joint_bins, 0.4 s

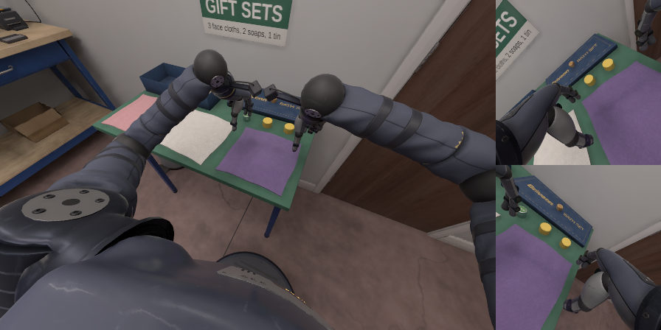R joints 86 14 -80 103 -127 97 -97, 518 35 128, -3 0 -100, 100 0 -3, 78, tips 15 0 124, 23 93 126, 6 93 125, -10 40 66, -22 39 59. L joints 49 45 -30 118 48 -100 38, 524 237 127, -3 0 -100, -100 7 3, 78, tips 15 0 124, 24 -93 126, 6 -93 125, -10 -40 66, -21 -39 60. Torso joints 594. Base. Camera 112 30 496, 54 24 -81, 41 -91 0

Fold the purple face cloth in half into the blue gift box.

128 128 128 130 128 129 129 206 128 128 128 128 128 128 128 128 128 128 128 128 128 128 128 128 129 129 130 128 127 129 207 128 128 128 128 128 128 128 128 128 128 128 128 128 128 128 128 104 128 128
